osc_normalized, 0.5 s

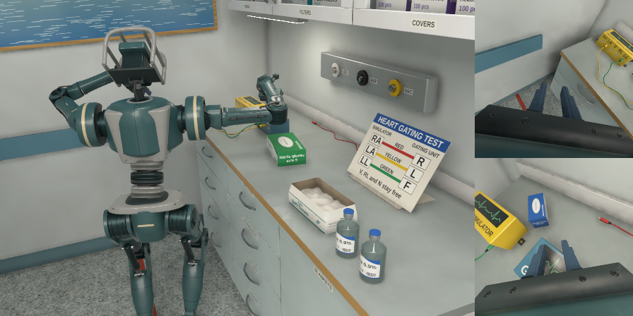R 493 -576 122, 63 -29 -72, -40 -92 2, 30. L 509 74 224, 66 -31 -68, -43 -90 0, 28. Base. Camera -1600 -372 722, 92 0 -39, -2 -100 -6

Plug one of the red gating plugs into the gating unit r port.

[0.000, 0.000, 0.000, 0.000, 0.000, 0.000, 0.45, 0.000, 0.000, 0.000, 0.000, 0.000, 0.000, 0.50, -0.166, -0.145, 0.122]
